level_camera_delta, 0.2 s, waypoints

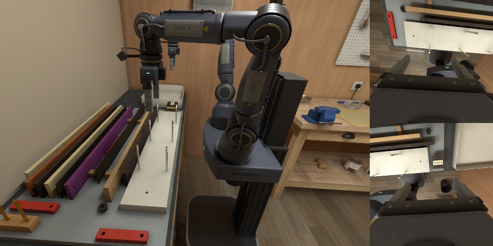R -71 219 1190, 1 100 0, 4 0 100, 110. L -100 223 570, 0 100 0, 4 0 100, 110. Base. Camera 590, 2 47 88, 100 -4 0

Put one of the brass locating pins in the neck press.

R502499500500500500500 L502499500500500500500 B513502504
